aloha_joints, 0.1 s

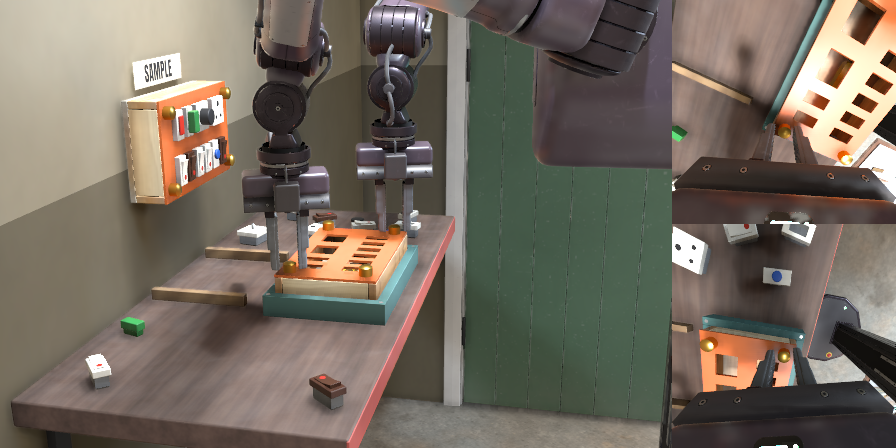R joints 109 30 -117 127 -67 3 78, 344 -96 73, 0 0 -100, -96 -26 0, 26. L joints 110 26 -121 107 -64 11 -81, 448 102 73, 0 0 -100, -93 -36 0, 25. Torso joints 750. Base. Camera 98 1119 432, 26 -92 -28, -96 -26 -3
[1.923, 0.453, -2.119, 1.859, -1.109, 0.194, -1.405, 0.23, 1.896, 0.520, -2.034, 2.213, -1.172, 0.053, 1.370, 0.23, 0.750, 0.000, 0.000, 0.000]

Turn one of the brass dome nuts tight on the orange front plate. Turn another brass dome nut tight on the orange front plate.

[1.866, 0.482, -2.049, 1.851, -1.172, 0.157, -0.925, 0.23, 1.932, 0.503, -2.073, 2.217, -1.134, 0.065, 0.873, 0.23, 0.750, 0.000, 0.000, 0.000]
